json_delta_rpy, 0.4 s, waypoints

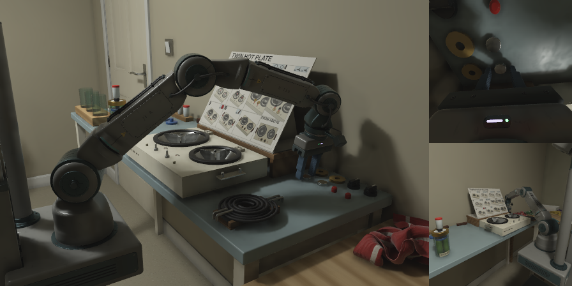R 653 -188 18, -2 18 -98, -100 -3 1, 41. Base. Camera -83 -899 412, 49 82 -29, 86 -51 0

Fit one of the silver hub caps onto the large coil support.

{"arm": {"position": {"x": 0.2, "y": 0.1, "z": -3.1}, "grip": 0.01}}
